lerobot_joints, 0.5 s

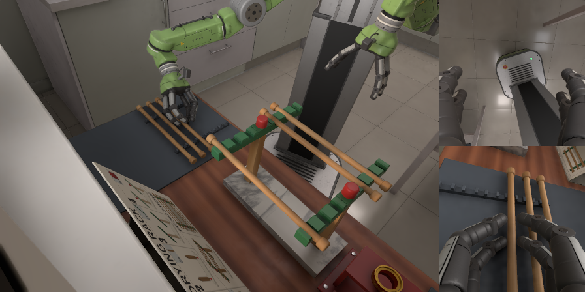R joints 39 2 44 33 84 -106 0, 539 -317 37, 44 65 -63, 90 -31 30, 12, tips 18 -14 147, 18 15 147, -18 15 147, -18 -15 147. L joints -19 -66 86 102 117 158 -154, 301 95 213, 6 -12 -99, -30 -95 10, 126, tips 18 74 147, 18 -74 147, -18 -74 147, -18 74 147. Torso joints 737. Base. Camera 1111 96 652, -62 -31 -72, -50 87 5
{"right_j1.pos": 38.9, "right_j2.pos": 2.5, "right_j3.pos": 44.1, "right_j4.pos": 33.2, "right_j5.pos": 84.4, "right_j6.pos": -105.7, "right_j7.pos": -0.4, "right_grip.pos": 10, "right_thumb_x.pos": 18.3, "right_thumb_y.pos": -13.7, "right_thumb_z.pos": 146.8, "right_index_x.pos": 18.4, "right_index_y.pos": 14.7, "right_index_z.pos": 146.6, "right_middle_x.pos": -18.4, "right_middle_y.pos": 14.9, "right_middle_z.pos": 146.6, "right_ring_x.pos": -18.4, "right_ring_y.pos": -14.8, "right_ring_z.pos": 146.7, "left_j1.pos": -19.2, "left_j2.pos": -65.7, "left_j3.pos": 85.9, "left_j4.pos": 102.4, "left_j5.pos": 117.3, "left_j6.pos": 158.2, "left_j7.pos": -154.2, "left_grip.pos": 100, "left_thumb_x.pos": 18.4, "left_thumb_y.pos": 74.0, "left_thumb_z.pos": 146.6, "left_index_x.pos": 18.4, "left_index_y.pos": -74.1, "left_index_z.pos": 146.5, "left_middle_x.pos": -18.4, "left_middle_y.pos": -74.1, "left_middle_z.pos": 146.5, "left_ring_x.pos": -18.4, "left_ring_y.pos": 74.1, "left_ring_z.pos": 146.5, "t1.pos": 737.3, "forward.pos": 0.0, "left.pos": 0.0, "turn_left.pos": 0.0}

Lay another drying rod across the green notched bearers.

{"right_j1.pos": 38.9, "right_j2.pos": 2.5, "right_j3.pos": 44.1, "right_j4.pos": 33.2, "right_j5.pos": 84.4, "right_j6.pos": -105.7, "right_j7.pos": -0.4, "right_grip.pos": 0, "right_thumb_x.pos": 18.3, "right_thumb_y.pos": -3.9, "right_thumb_z.pos": 146.8, "right_index_x.pos": 18.4, "right_index_y.pos": 5.6, "right_index_z.pos": 146.7, "right_middle_x.pos": -18.4, "right_middle_y.pos": 13.2, "right_middle_z.pos": 146.0, "right_ring_x.pos": -18.4, "right_ring_y.pos": -13.2, "right_ring_z.pos": 146.1, "left_j1.pos": -19.2, "left_j2.pos": -65.7, "left_j3.pos": 85.9, "left_j4.pos": 102.4, "left_j5.pos": 117.3, "left_j6.pos": 158.2, "left_j7.pos": -154.2, "left_grip.pos": 100, "left_thumb_x.pos": 18.4, "left_thumb_y.pos": 74.0, "left_thumb_z.pos": 146.6, "left_index_x.pos": 18.4, "left_index_y.pos": -74.1, "left_index_z.pos": 146.5, "left_middle_x.pos": -18.4, "left_middle_y.pos": -74.1, "left_middle_z.pos": 146.5, "left_ring_x.pos": -18.4, "left_ring_y.pos": 74.1, "left_ring_z.pos": 146.5, "t1.pos": 737.3, "forward.pos": 0.0, "left.pos": -0.1, "turn_left.pos": 0.0}
